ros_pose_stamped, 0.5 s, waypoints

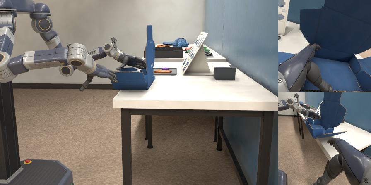R 516 -254 843, -23 47 -85, 70 69 19, 96, tips 15 -29 114, 21 122 114, 4 123 115, -13 123 111, -28 117 92. L 622 142 858, 24 -78 -58, -97 -24 -8, 96, tips 15 37 106, 21 -129 107, 4 -130 109, -12 -130 105, -30 -124 85. Base. Camera 853 -1531 1090, -12 97 -21, 99 12 -1
right_pose: {position: {x: 0.5160, y: -0.2537, z: 0.8427}, orientation: {x: -0.350, y: -0.896, z: -0.184, w: 0.200}}
right_gripper: {position: 0.0960}
right_thumb: {thumb_x: 0.0153, thumb_y: -0.0285, thumb_z: 0.1136}
right_index: {index_x: 0.0213, index_y: 0.1221, index_z: 0.1139}
right_middle: {middle_x: 0.0042, middle_y: 0.1229, middle_z: 0.1149}
right_ring: {ring_x: -0.0127, ring_y: 0.1234, ring_z: 0.1110}
right_little: {little_x: -0.0282, little_y: 0.1171, little_z: 0.0922}
left_pose: {position: {x: 0.6222, y: 0.1416, z: 0.8584}, orientation: {x: 0.689, y: -0.560, z: 0.382, w: 0.256}}
left_gripper: {position: 0.0960}
left_thumb: {thumb_x: 0.0151, thumb_y: 0.0366, thumb_z: 0.1057}
left_index: {index_x: 0.0211, index_y: -0.1294, index_z: 0.1071}
left_middle: {middle_x: 0.0038, middle_y: -0.1299, middle_z: 0.1086}
left_ring: {ring_x: -0.0125, ring_y: -0.1299, ring_z: 0.1047}
left_little: {little_x: -0.0303, little_y: -0.1240, little_z: 0.0848}
base: {forward: 0.0000, left: 0.0000, turn_left: 0.000}

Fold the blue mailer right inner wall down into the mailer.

right_pose: {position: {x: 0.5309, y: -0.2160, z: 0.8528}, orientation: {x: -0.333, y: -0.903, z: -0.182, w: 0.201}}
right_thumb: {thumb_x: 0.0155, thumb_y: -0.0287, thumb_z: 0.1135}
right_index: {index_x: 0.0213, index_y: 0.1221, index_z: 0.1138}
right_middle: {middle_x: 0.0045, middle_y: 0.1229, middle_z: 0.1148}
right_ring: {ring_x: -0.0126, ring_y: 0.1232, ring_z: 0.1113}
right_little: {little_x: -0.0288, little_y: 0.1190, little_z: 0.0902}
left_pose: {position: {x: 0.6259, y: 0.1388, z: 0.8581}, orientation: {x: 0.695, y: -0.547, z: 0.402, w: 0.238}}
left_thumb: {thumb_x: 0.0131, thumb_y: 0.0346, thumb_z: 0.1077}
left_index: {index_x: 0.0210, index_y: -0.1288, index_z: 0.1078}
left_middle: {middle_x: 0.0037, middle_y: -0.1300, middle_z: 0.1085}
left_ring: {ring_x: -0.0157, ring_y: -0.1309, ring_z: 0.1039}
left_little: {little_x: -0.0294, little_y: -0.1243, little_z: 0.0843}
